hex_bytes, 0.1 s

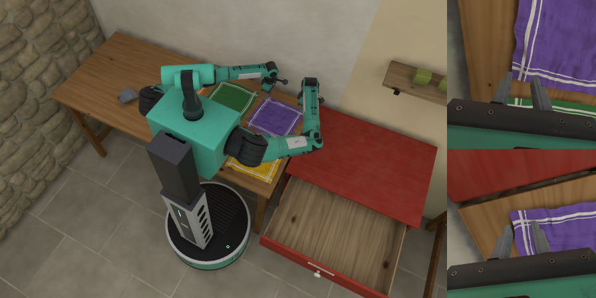R 414 1535 1203, 0 100 -1, -52 -1 -85, 31. L 218 1535 1317, 0 100 0, -53 0 -85, 31. Base. Camera 2385, -3 85 52, 100 4 0

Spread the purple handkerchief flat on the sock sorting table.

7FE7F583B800800800B7E7FD7F383A800800800B7B800800800
